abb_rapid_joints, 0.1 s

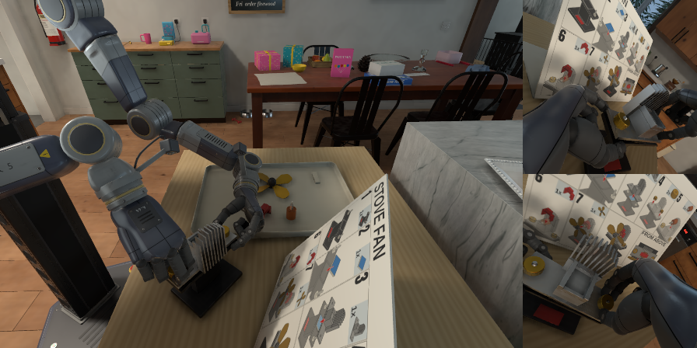R joints 19 42 -71 86 6 -85 68, 539 -59 113, 0 1 -100, 97 -26 0, 17, tips 14 31 124, 24 63 125, 7 62 125, -10 40 66, -22 39 59. L joints 12 30 -4 35 92 -72 -30, 561 59 83, -19 -97 -17, -98 20 0, 28, tips 16 -19 124, 16 -79 125, 7 -45 63, -10 -43 56, -22 -42 51. Torso joints 663. Base. Camera 801 -249 497, -37 74 -56, 90 45 -1
T_ROB_R: MoveAbsJ [18.6,42.4,-71.0,85.7,5.9,-85.1,68.2], vmax, fine, tool0;
T_ROB_R: g_MoveTo 16.5;
T_ROB_R: Set_thumb [13.7,31.1,124.1];
T_ROB_R: Set_index [23.9,63.0,125.3];
T_ROB_R: Set_middle [6.6,62.1,125.0];
T_ROB_R: Set_ring [-9.8,40.5,65.6];
T_ROB_R: Set_little [-21.6,39.2,59.0];
T_ROB_L: MoveAbsJ [11.8,30.3,-3.6,34.9,91.8,-71.7,-29.8], vmax, fine, tool0;
T_ROB_L: g_MoveTo 28.4;
T_ROB_L: Set_thumb [16.4,-18.6,124.3];
T_ROB_L: Set_index [16.1,-78.9,125.3];
T_ROB_L: Set_middle [6.6,-45.1,62.5];
T_ROB_L: Set_ring [-10.3,-42.9,55.8];
T_ROB_L: Set_little [-21.8,-41.9,50.6];
Set_torso [662.9];
Set_base [0.0,0.0,0.0];

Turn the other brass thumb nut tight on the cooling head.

T_ROB_R: MoveAbsJ [5.1,45.3,-63.2,75.6,2.5,-100.2,90.9], vmax, fine, tool0;
T_ROB_R: g_MoveTo 0.0;
T_ROB_R: Set_thumb [18.7,57.6,113.1];
T_ROB_R: Set_index [22.0,50.0,120.5];
T_ROB_R: Set_middle [5.6,50.7,119.6];
T_ROB_R: Set_ring [-9.8,40.5,62.6];
T_ROB_R: Set_little [-20.5,39.7,56.0];
T_ROB_L: MoveAbsJ [11.8,30.2,-3.7,35.3,91.7,-71.7,-29.4], vmax, fine, tool0;
T_ROB_L: g_MoveTo 13.4;
T_ROB_L: Set_thumb [21.0,-52.7,113.3];
T_ROB_L: Set_index [19.4,-44.7,115.2];
T_ROB_L: Set_middle [6.6,-44.3,63.0];
T_ROB_L: Set_ring [-10.5,-43.2,55.6];
T_ROB_L: Set_little [-21.4,-41.9,50.5];
